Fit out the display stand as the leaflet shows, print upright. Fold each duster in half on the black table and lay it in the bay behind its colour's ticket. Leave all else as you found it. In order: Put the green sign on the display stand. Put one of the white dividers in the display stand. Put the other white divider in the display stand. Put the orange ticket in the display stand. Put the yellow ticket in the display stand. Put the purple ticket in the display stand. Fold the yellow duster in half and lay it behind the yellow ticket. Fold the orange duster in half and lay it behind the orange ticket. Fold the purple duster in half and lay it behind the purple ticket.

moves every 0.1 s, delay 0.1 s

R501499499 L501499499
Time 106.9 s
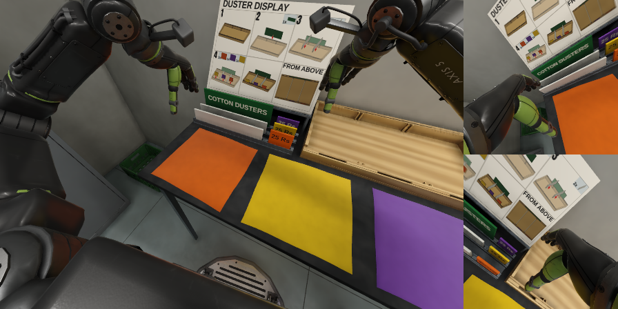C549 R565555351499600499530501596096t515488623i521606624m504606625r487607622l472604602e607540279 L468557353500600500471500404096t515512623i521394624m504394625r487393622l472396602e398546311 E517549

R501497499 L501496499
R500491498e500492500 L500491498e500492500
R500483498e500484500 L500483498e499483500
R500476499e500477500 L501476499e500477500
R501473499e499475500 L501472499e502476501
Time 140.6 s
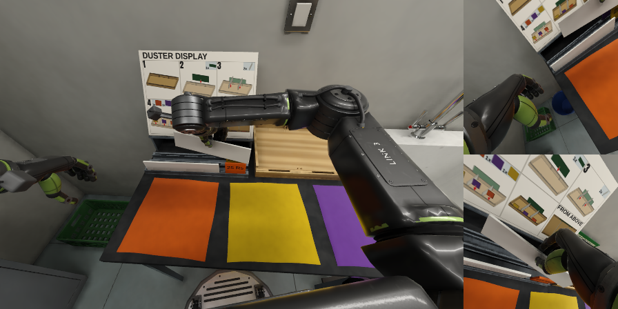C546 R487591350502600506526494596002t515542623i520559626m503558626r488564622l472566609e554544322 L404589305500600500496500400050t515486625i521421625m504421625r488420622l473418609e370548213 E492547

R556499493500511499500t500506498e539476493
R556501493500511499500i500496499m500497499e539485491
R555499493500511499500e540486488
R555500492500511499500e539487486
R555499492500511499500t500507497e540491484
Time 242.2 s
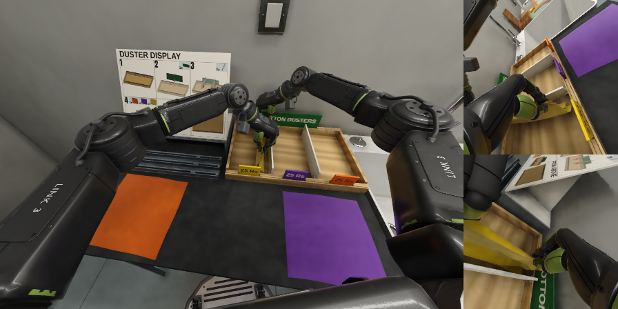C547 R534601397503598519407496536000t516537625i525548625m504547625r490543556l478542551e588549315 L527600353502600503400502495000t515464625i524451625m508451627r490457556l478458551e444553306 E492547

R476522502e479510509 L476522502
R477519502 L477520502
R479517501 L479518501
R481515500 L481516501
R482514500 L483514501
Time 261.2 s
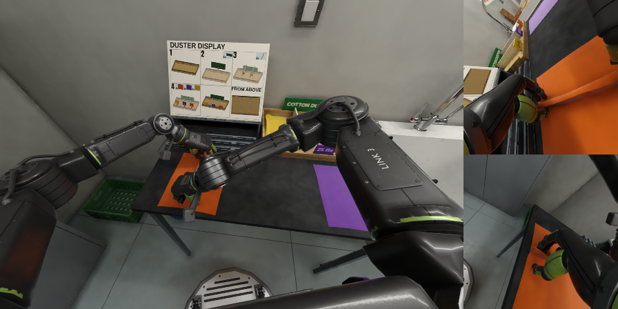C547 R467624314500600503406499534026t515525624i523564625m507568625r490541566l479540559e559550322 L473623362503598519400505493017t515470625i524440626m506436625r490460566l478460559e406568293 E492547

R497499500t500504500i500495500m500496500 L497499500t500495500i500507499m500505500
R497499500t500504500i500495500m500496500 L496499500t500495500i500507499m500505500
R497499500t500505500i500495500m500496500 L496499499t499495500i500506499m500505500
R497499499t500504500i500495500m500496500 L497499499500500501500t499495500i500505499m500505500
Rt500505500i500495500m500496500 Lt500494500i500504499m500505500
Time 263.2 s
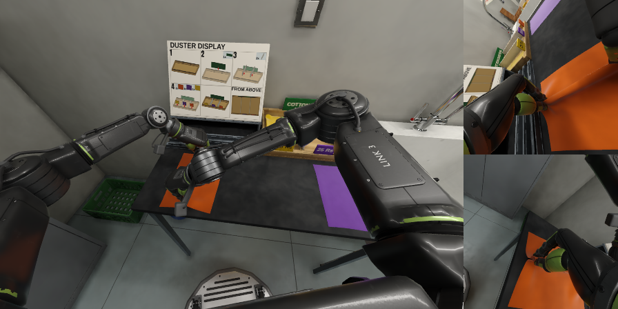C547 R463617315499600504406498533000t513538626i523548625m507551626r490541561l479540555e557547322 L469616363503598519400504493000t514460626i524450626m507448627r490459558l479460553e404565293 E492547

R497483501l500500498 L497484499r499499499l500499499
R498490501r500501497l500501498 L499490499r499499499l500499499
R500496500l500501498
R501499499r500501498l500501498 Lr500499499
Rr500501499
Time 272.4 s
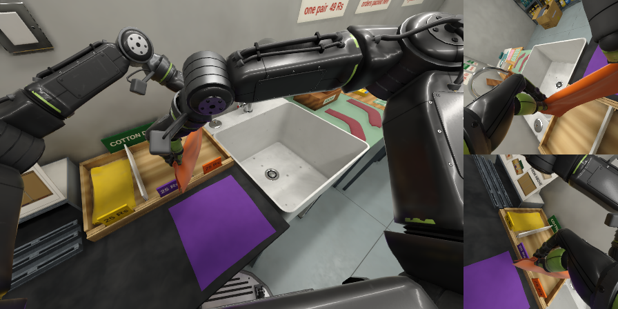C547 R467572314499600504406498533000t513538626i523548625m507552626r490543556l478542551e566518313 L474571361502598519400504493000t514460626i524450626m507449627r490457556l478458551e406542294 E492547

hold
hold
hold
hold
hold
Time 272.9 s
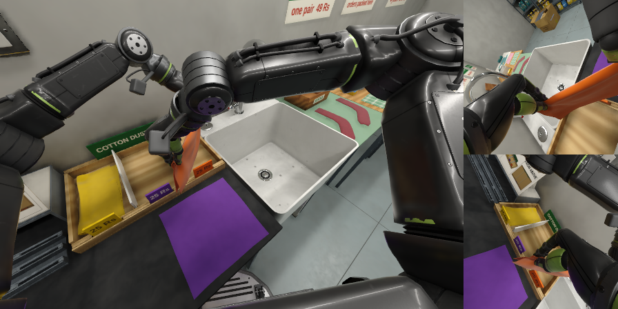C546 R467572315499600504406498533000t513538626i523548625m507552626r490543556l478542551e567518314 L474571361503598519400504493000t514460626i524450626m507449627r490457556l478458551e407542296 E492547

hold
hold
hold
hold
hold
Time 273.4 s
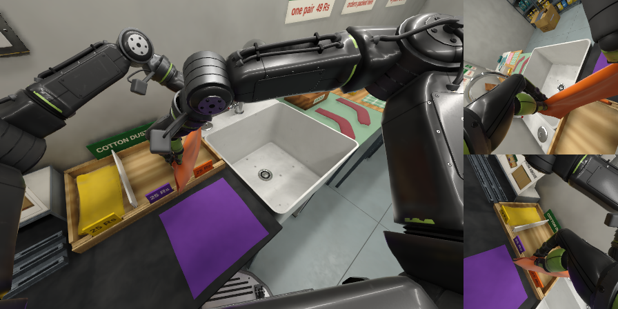C547 R467572315499600504406498533000t513538626i523548625m507552626r490543556l478542551e567518314 L474571362503598519400504493000t514460626i524450626m507449627r490457556l478458551e407543295 E492547

hold
hold
hold
hold
hold
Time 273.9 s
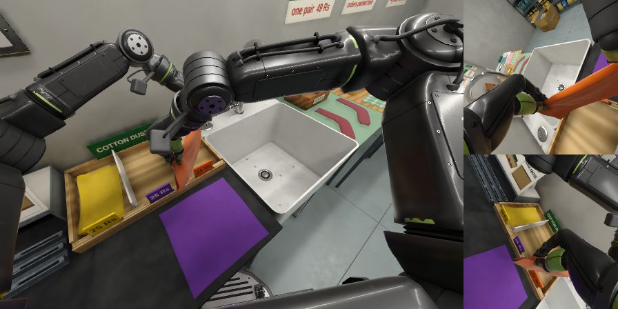C547 R467572315499600504406498533000t513538626i523548625m507552626r490543556l478542551e567518314 L474571362503598519400504493000t514460626i524450626m507449627r490457556l478458551e407543296 E492547

hold
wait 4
R500499504500496500500 L493499502500496500500
R498499510500491500500 L485499506500491500500
R497500514500488500500 L478499510500488500500
R496500517500486500500 L475499512500486500500
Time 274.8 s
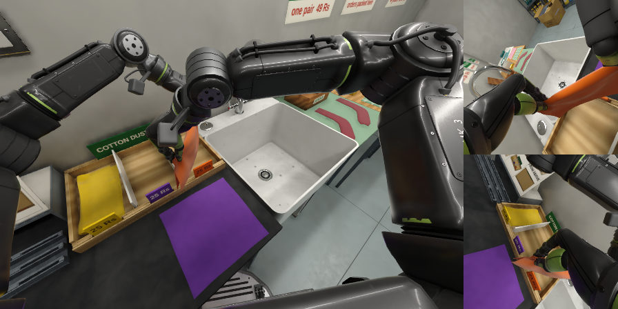C547 R467572318499600504403498525000t513538626i523548625m507552626r490543556l478542551e567520315 L470571364501598519401504485000t514460626i524450626m507449627r490457556l478458551e406543295 E492547

R497500518500485500500 L473499513500484500500
R497499517501485500500 L473499512500484500500
R497499517501484500500 L473498512501485500500
R496500517500484500500 L473498512501485500500e492495493
R496500517500485500500 L473498512500484500500
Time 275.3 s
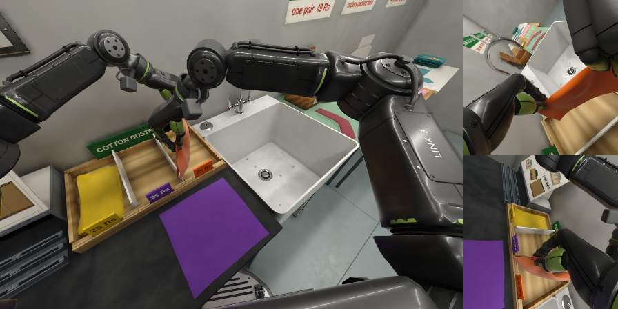C547 R465572328498600503400498496000t513538626i523548625m507551626r490543556l478542551e564530319 L455572371496598519410505457000t514460626i524450626m507448627r490457556l478458551e400542291 E492547

R497499518501485500500 L474499512500485501500
R497499518501485500500 L474499512500485501500
R497499518501485500500 L473499513501484500500
R497499517500485500500 L474498513501485500500
R497501516500485500500 L475499511500486500500
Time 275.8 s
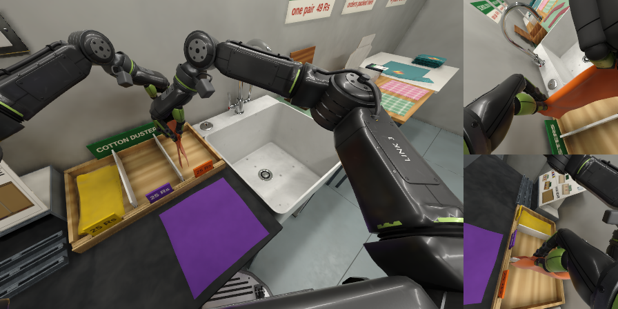C547 R462572338497600503405498468000t513538626i523548625m507551626r490543556l478542551e555538321 L439572378491598517426505433000t514460626i524450626m507448627r490457556l478458551e397540288 E492547

R496505512501488500500 L479503508500488500500
R495509506501492500500e482504499 L483509504500492501500
R494515500e488505500 L488515500500496501500
R492519497 L491519496
R491519494 L492519493
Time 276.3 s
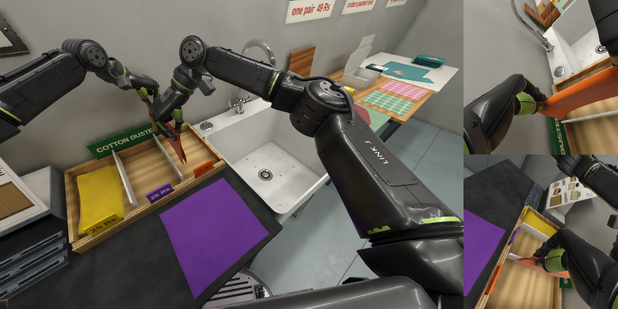C547 R459578342496600502411498454000t513538626i523548625m507551626r490543556l478542551e546541321 L429577381488598514438504422000t514460626i524450626m507448627r490457556l478458551e396541287 E492547

R492516492500500500500 L491516492
R493514493 L493514493e493504493
R496515495 L496515495e496505497
R501516498 L501515498
R505516501 L504517501
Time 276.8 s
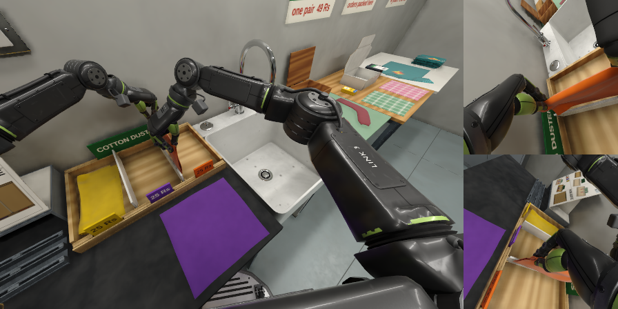C547 R455587340497600502411498454000t513538626i523548625m507551626r490543556l478542551e543547321 L425587378488598515438504422000t514460626i524450626m507448627r490457556l478458551e392545283 E492547

R508518504 L507517504
R509518506 L510517505
R512519507 L513519507
R514519509 L514520509
R517520511 L517520510
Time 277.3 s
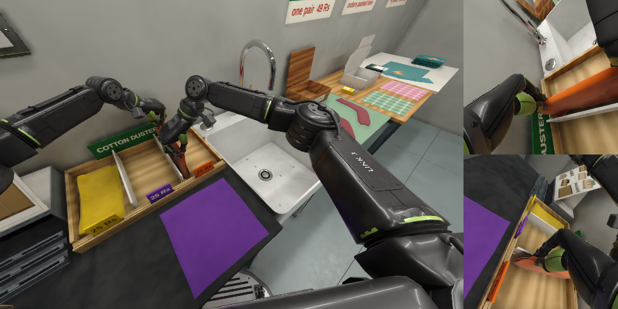C547 R459598343497600502411498454000t513538626i523548625m507551626r490543556l478542551e546553322 L429597382488598514438504422000t514460626i524450626m507448627r490457556l478458551e394550286 E492547

R518521512e508511500 L518521512501500500500
R519522513e507509500 L519522513e519510514
R519521513 L520521512e521508515
R519520512 L519518512
R518518511 L517518511
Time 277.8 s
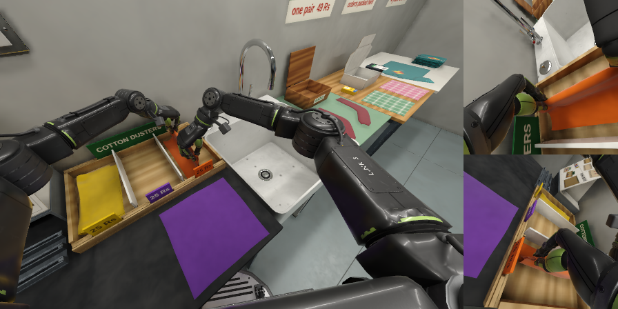C547 R468610350496600502411498454000t513538626i523548625m507551626r490543556l478542551e551558322 L439609389488598515437504422000t514460626i524450626m507449627r490457556l478458551e403555293 E492547

R515515511 L516516510
R514514509 L515514508
R513513508 L513512508
R512511507 L512510507
R508506504 L508506503
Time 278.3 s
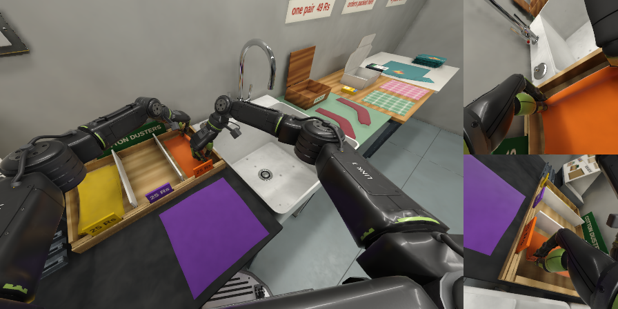C547 R476618356496600502411498454000t513538626i523548625m507551626r490543556l478542551e554564321 L446617395488598515438504422000t514460626i524450626m507449627r490457556l478458551e413560298 E492547

L503501500
hold
R500499499
hold
hold
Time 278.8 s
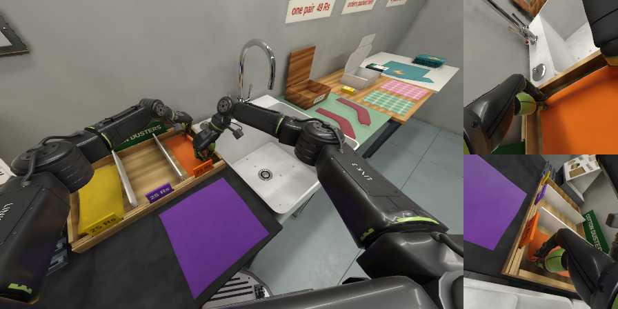C547 R477620357497600502411498454000t513538626i523548625m507551626r490543556l478542551e554565321 L447619395488598515438504422000t514460626i524450626m507449627r490457556l478458551e416561299 E492547

hold
Rt504522492 Lm498511494
Rt503514495i499497499m499496497r500499502l501499502 Lt502485495i498505498m499505496r500501502l500501501
Rt502500498i501508501m500506499r500499504l501497504 Lt501500498i500491501m499494498r500501504l501502505
Rt502492499i501515501m500512499r500498508l500499505 Lt501509498i501486500m500488498r500502505l500501505
Rt502490499i500514499m500513500l500499504 Lt501511498i501484500m500487499r500501504l500501504
Rt501491500i500512498m500508500 Li500489498m500489501
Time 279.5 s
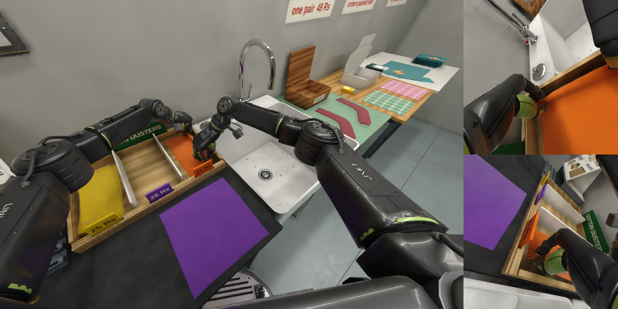C547 R477620357497600502411498454008t515535624i524557627m507560625r490541562l478540555e554565321 L447619395488598515438504422006t515464624i524442627m506443623r490459561l478460556e416561299 E492547

Rt500496500i500505499m500502500r500500502l500500502 Lt500505500i499496499m500489502r500500502l500500502
Rr500500502l500500502 Lt500501500m500491502r500500502l501500502
Lm500491502r500500502
R501499499 L504499500i500498501m500491503r500500502l501500501
Rt500501500l501500501 Lm500490503l500500501
R500498498 L503498500m500490503
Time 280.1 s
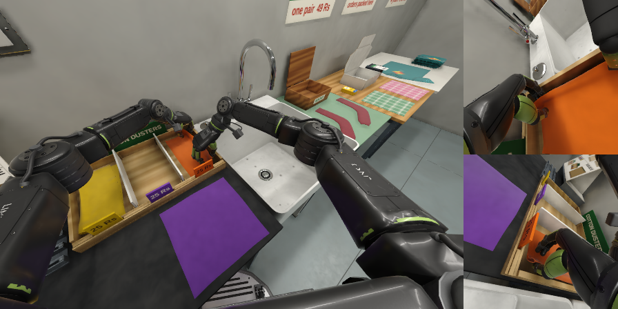C546 R477620357497600502411498454021t515529624i524565625m506564625r490540566l478540558e554565321 L446619395488598515438504422018t515471624i523436625m506438624r490459565l479460559e415561299 E492547

L503498499i500498500m500489503r500501501
R501497499l500499501 L503497499i500499500
R501495499 L504495499i500501500m501490503
R500488498 L504488499
R501482498 L504481499
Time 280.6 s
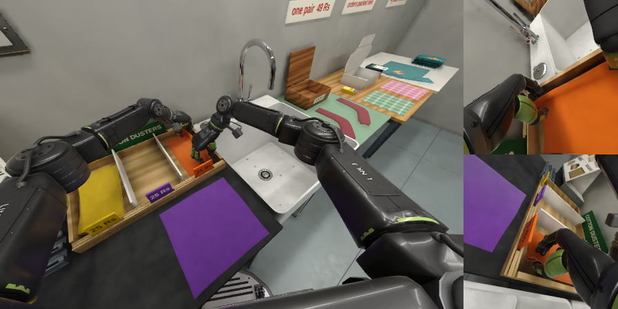C547 R476618357497600502411498454020t515530624i524565625m506564625r490540566l479539560e554564321 L446618395488598515438504422021t515471624i523435626m506434626r490460566l478461559e415561299 E492547

R501477498 L503476498m501495501
R501472498e499485502 L501472497m500505499
R500464498e499479502 L499465497m499508498
R501458498 L498460494
R503462496 L495464485
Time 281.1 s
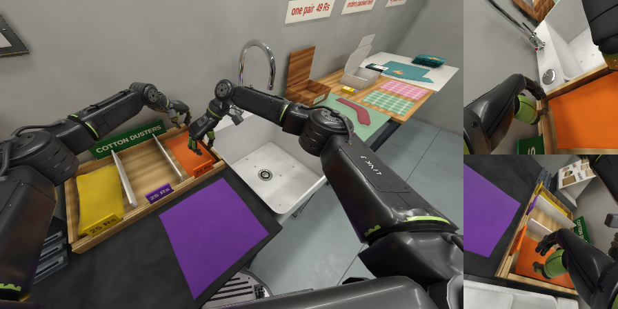C547 R476603356496600502411498454020t515530624i524565625m507564625r490540566l479539560e555557322 L446603394488598515438504422021t515471624i523436626m506433626r490460566l478461559e412555298 E492547

R504471495 L490472474e474483486
R506483495 L483483463
R507490494 L480490455
R507493493 L479494452
R508494493 L480495451
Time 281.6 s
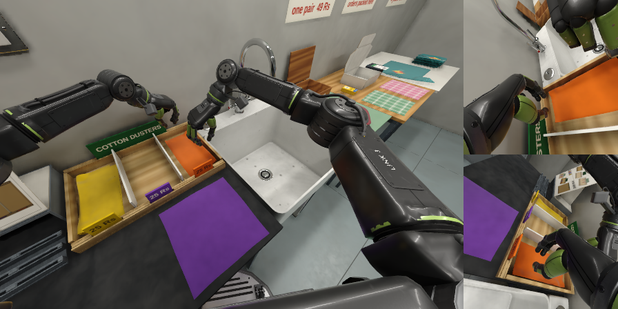C547 R479591354496600503411498454020t515530624i524565625m507564625r490540566l479539560e558551322 L439591377488598516438505422020t515471624i523436626m506435626r490460566l478461559e396546287 E492547

R510495493 L485495451
R511495492e511496499 L493495451e475496467
R513496491 L504496452e480495470
R515497491 L513497453e485497475
R516498491 L521498453e491499483
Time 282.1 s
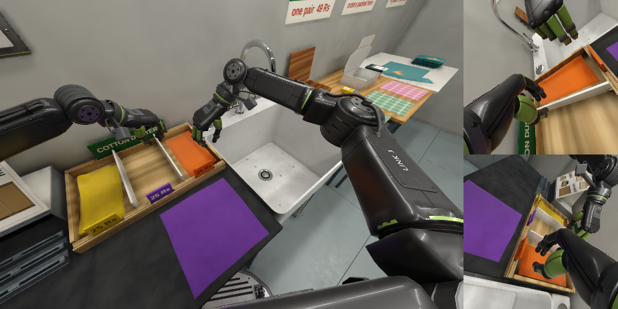C547 R484590351497600503411498454020t515530624i524565625m507564625r490540566l479539560e566550322 L435590351488598516438505422020t515471624i523436626m506435626r490460566l478461559e380545268 E492547

R516497490 L526498453e493498486
R516497490 L527498455
R515499491 L524499458
R512498493 L519497468
R508498495 L513498478
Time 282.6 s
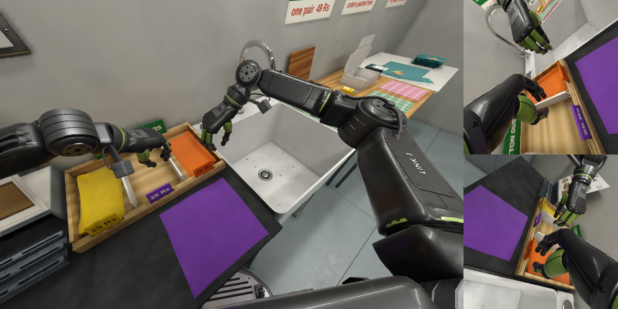C546 R492589346496600503411498454020t515530624i524565625m507564625r490540566l479539560e575550320 L447590328488598516438505422020t515471624i523436626m506435626r490460566l478461559e375545260 E492547

R504498497 L507499489
hold
hold
hold
R501499499 B499499503
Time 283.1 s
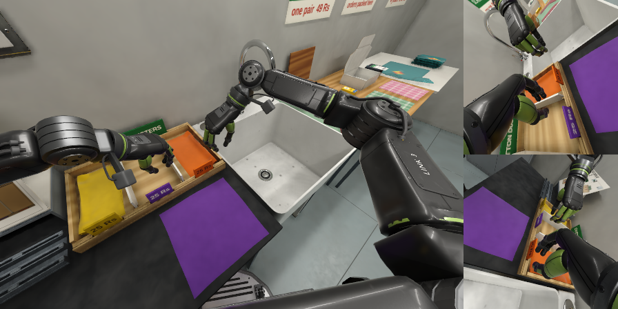C547 R493589345497600502411498454020t515530624i524565625m507564625r490540566l479539560e577550320 L449589324488598515438504422020t515471624i523436626m506435626r490460566l478461559e375545259 E492547

B496498512
B491496525
L501498497500500500500 B487494537
B483493548
B480491558
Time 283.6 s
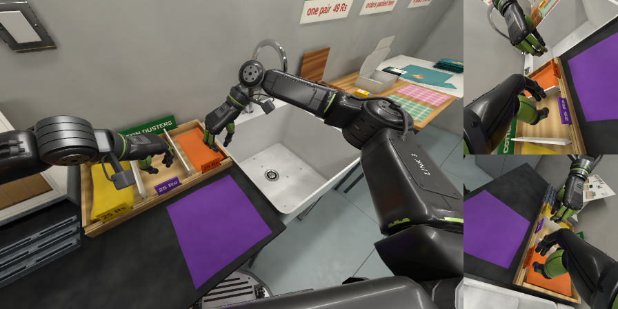C547 R493589345497600502411498454020t515530624i524565625m507564625r490540566l479539560e579550318 L450589324488598515438504422020t515471624i523436626m506435626r490460566l478461559e375544262 E492547

B477489566
B475488571
B474487574
B474487576
B474487576
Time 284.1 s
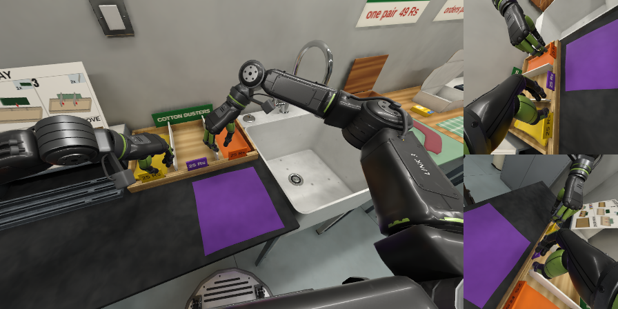C547 R493589345497600502411498454020t515530624i524565625m507564625r490540566l479539560e580550319 L450589324488598515438504422020t515471624i523436626m506435626r490460566l478461559e375544265 E492547

B475488573
B476488569
B478490562
B482491553
B485493543
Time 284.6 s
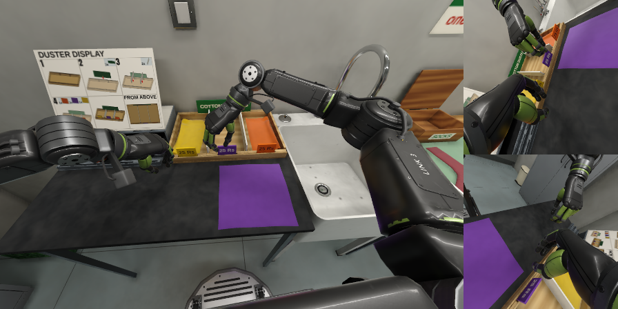C546 R493589346497600502411498454020t515530624i524565625m507564625r490540566l479539560e578550320 L449589324488598515438504422020t515471624i523436626m506435626r490460566l478461559e375545264 E492547

B489495532
B493497519
hold
hold
R502500499t500498500i500502500m500502500 L502499500t500502501i500498500m500499500 B500500500
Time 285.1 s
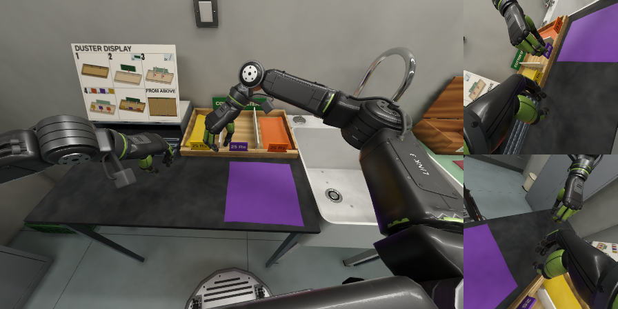C546 R493589346497600502411498454020t515530624i524565625m507564625r490540566l479539560e577550320 L449589325488598515438504422020t515471624i523436626m506435626r490460566l478461559e375545260 E492547

R509501495501504500500t500486500i500514500m500514500 L509501500499504500500t500514501i500486500m500487500
R519502491502508499500t500485500i500514500m500515500 L519502499498508501500t500514500i500485500m500486500
R531504488503513499500 L529504501497512501500
R538506487503516499500 L536506503496515501500
R541508485503517499500 L539508504496517501500
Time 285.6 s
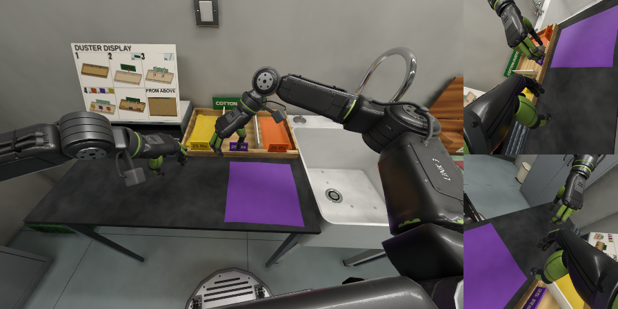C546 R503591342499600506405501467048t515515624i524578625m507579625r490540566l479539560e588551316 L459591325489599513427501431048t515485624i523421626m506421626r490460566l478461559e378544266 E492547

R540508484503517499500e543497472 L539508504496517501500
R540508484504518498500e543495468 L539508504496517501500
R540507485504518498500 L539508503496518501500e528500531
R540508484503518498500 L539508503495518501500
R540508484503518499500 L539507504496517500500
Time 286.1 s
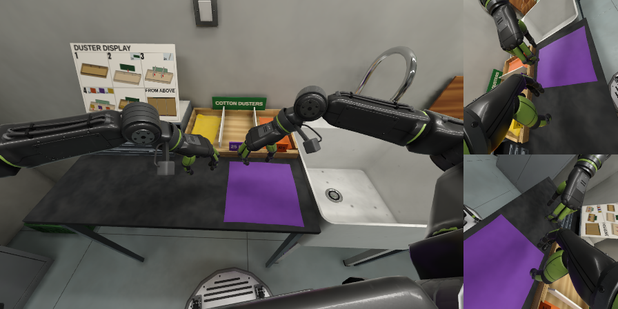C547 R525596335505599512400505501050t515514624i524579625m507580625r490540566l479539560e611549300 L480596328490599508409494459049t515485624i523421626m506421626r490460566l478461559e391545284 E492547

R539510485503517498500 L538509504496517500500
R536511486503516498500 L535511504496516501500
R528518489503513498500 L527518502497512501500
R518525492502509499500 L518525501498508500500
R508525495 L509526501499505499500e510514505
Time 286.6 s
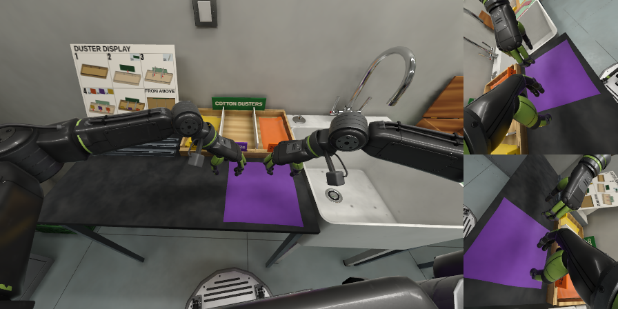C546 R543604328512598515405507529050t515514624i524579625m507580625r490540566l479539560e625551280 L497604330490599503401490486049t515485624i523421626m506421626r490460566l478461559e409550298 E492547

R502521498 L502521500
R500512499 L499511499
L499503498
R500499498500501500500
hold
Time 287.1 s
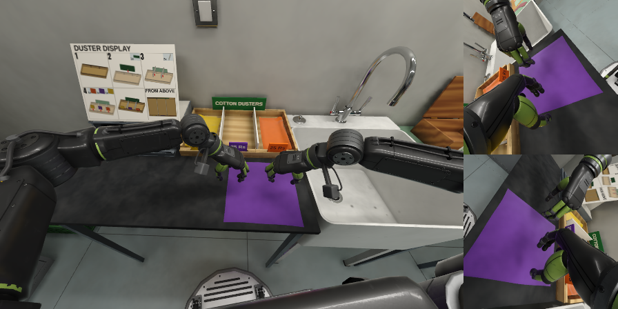C547 R545612327512598515405507531050t515514624i524579625m507580625r490540566l479539560e627554277 L499612330491600502401491489049t515485624i523421626m506421626r490460566l478461559e412555299 E492547

hold
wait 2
R498498500 L498499500
hold
R498498500
L499498499
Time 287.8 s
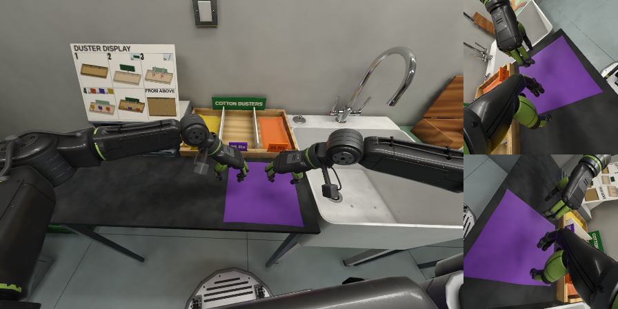C546 R545612327512598515406507532050t515514624i524579625m507580625r490540566l479539560e627554277 L499612330491600502401491489049t515485624i523421626m506421626r490460566l478461559e412555299 E492547

hold
L499499499
R500503498 L499504499
R501512497 L499512499
R501518496 L500517499
